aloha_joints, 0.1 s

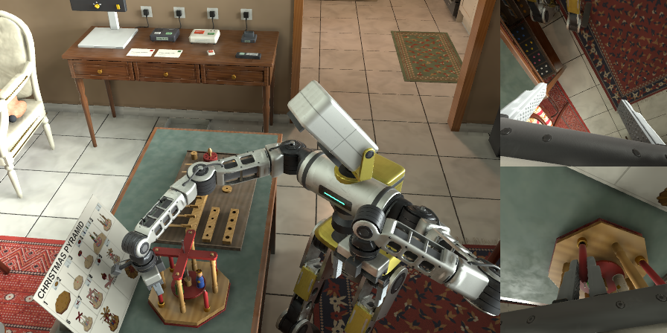R joints 88 30 -101 45 103 -89 -148, 564 -287 907, -17 5 -98, -31 -95 0, 13. L joints 117 60 -80 121 -59 111 -112, 311 230 1150, 0 0 -100, 0 100 0, 110. Torso joints 415. Base. Camera 1022 627 2097, -54 -59 -60, -72 69 -2
[2.048, 1.047, -1.391, 2.114, -1.032, 1.930, -1.952, 1.00, 1.542, 0.517, -1.765, 0.787, 1.796, -1.555, -2.579, 0.11, 0.415, 0.000, 0.000, 0.000]

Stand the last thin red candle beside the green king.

[2.047, 1.047, -1.391, 2.114, -1.032, 1.930, -1.952, 1.00, 1.526, 0.511, -1.762, 0.776, 1.790, -1.542, -2.583, 0.00, 0.415, 0.000, 0.000, 0.000]
